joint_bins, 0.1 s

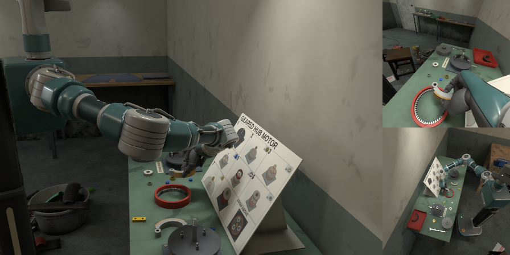R joints 70 68 -87 90 129 -72 -51, 428 -240 97, -45 16 -88, 34 94 -1, 3, tips 15 33 124, 16 58 125, 7 45 63, -10 43 56, -22 42 51. Torso joints 737. Base. Camera -41 -1104 585, 47 82 -32, 87 -50 1

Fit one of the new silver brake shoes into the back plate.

132 120 126 130 126 137 142 0 128 128 128 128 128 128 128 128 128 128 128 128 128 128 128 127 128 128 128
